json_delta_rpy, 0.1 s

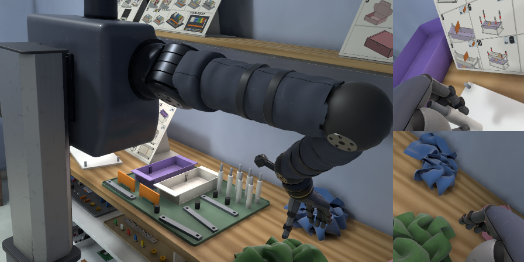R 359 -403 152, 0 0 -100, 98 -19 0, 96, tips 15 -12 123, 21 106 124, 4 106 125, -13 107 122, -28 104 102. L 447 625 118, 4 3 -100, -76 -65 -5, 9, tips 15 -36 123, 24 -60 125, 6 -59 125, -10 -43 56, -22 -42 51. Base. Camera -450 -694 653, 74 60 -31, 65 -76 8

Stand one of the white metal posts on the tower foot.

{"left": {"position": {"x": -6.5, "y": 22.4, "z": -1.6}, "rotation": {"roll": 0.0, "pitch": 0.1, "yaw": 3.3}, "grip": 0.00, "thumb": {"thumb_x": 0.0, "thumb_y": -1.1, "thumb_z": -0.1}, "index": {"index_x": 0.0, "index_y": 2.0, "index_z": 0.0}, "middle": {"middle_x": 0.0, "middle_y": 1.0, "middle_z": 0.0}}}
